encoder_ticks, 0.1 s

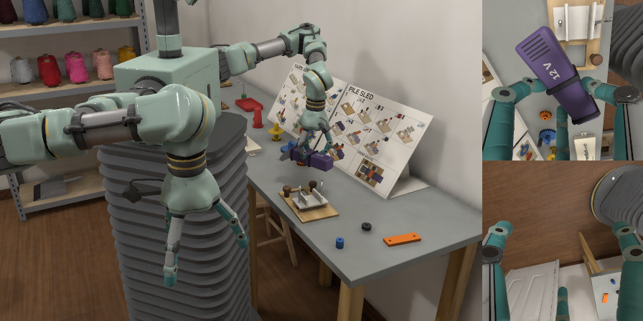R joints 6 101 6 114 -115 119 75, 327 -484 290, 0 0 -100, 0 100 0, 142, tips 0 -82 147, 71 41 147, -71 41 147. L joints 105 54 -116 130 -115 89 -66, 364 247 151, -5 0 -100, -40 -91 2, 49, tips 0 37 147, 28 -16 146, -25 -15 146. Torso joints 411. Base. Camera 623 -986 732, -34 83 -44, 93 37 -3
2119,3195,2115,3350,736,3401,2901,142,0,-82,147,71,41,147,-71,41,147,3248,2664,729,3532,737,3061,1294,49,0,37,147,28,-16,146,-25,-15,146,411,0,0,2048

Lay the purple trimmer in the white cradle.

2124,3193,2112,3351,734,3403,2900,142,0,-82,147,71,41,147,-71,41,147,3232,2528,758,3485,751,3029,1197,34,0,22,142,22,-4,142,-24,-7,144,411,0,0,2048
